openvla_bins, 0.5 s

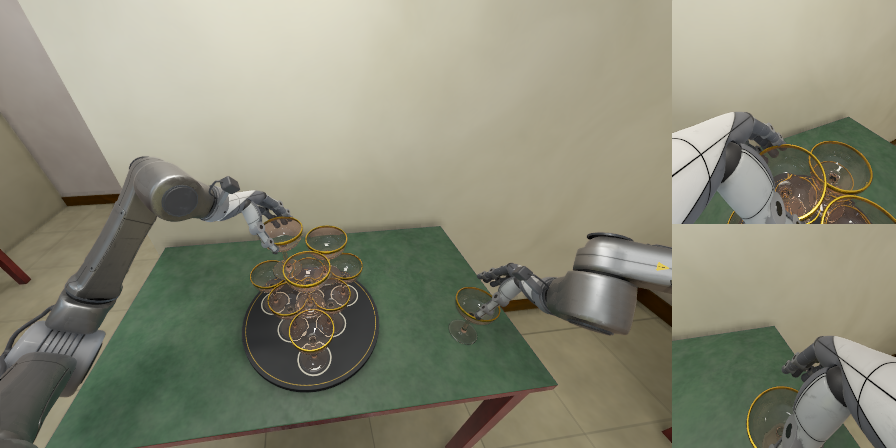R 343 162 611, -43 54 73, 53 -50 68, 104, tips 9 -10 133, 24 107 136, 6 113 136, -11 113 132. L -124 18 583, 56 68 47, -5 59 -80, 86, tips 11 -2 134, 26 -104 135, 8 -103 135, -11 -99 132. Base. Camera 660, 0 -80 -60

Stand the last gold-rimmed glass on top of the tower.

128 140 137 128 128 128 255 128 128 128 128 128 128 128 128 128 128 128 128 128 140 136 128 127 130 173 128 128 128 128 128 128 128 128 128 128 128 128 128 128 128
